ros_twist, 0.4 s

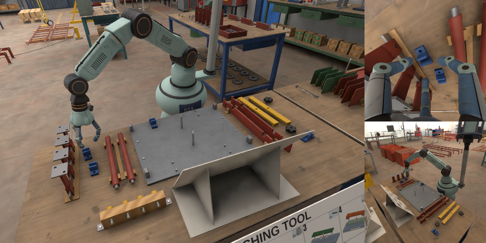R 264 -585 80, 10 -14 -98, 81 59 0, 58, tips 0 -37 147, 32 18 147, -32 19 147. Base. Camera 1090 -436 676, -76 28 -58, 37 93 -4

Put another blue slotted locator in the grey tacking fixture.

twist: {linear: {x: 0.002, y: -0.005, z: -0.021}, angular: {x: -0.01, y: -0.01, z: 0.00}}
gripper: {position: 0.058}
thumb: {thumb_x: 0.000, thumb_y: 0.000, thumb_z: 0.000}
index: {index_x: 0.000, index_y: 0.000, index_z: 0.000}
middle: {middle_x: 0.000, middle_y: 0.000, middle_z: 0.000}
cmd_vel: {linear: {x: 0.000, y: 0.000}, angular: {z: 0.000}}
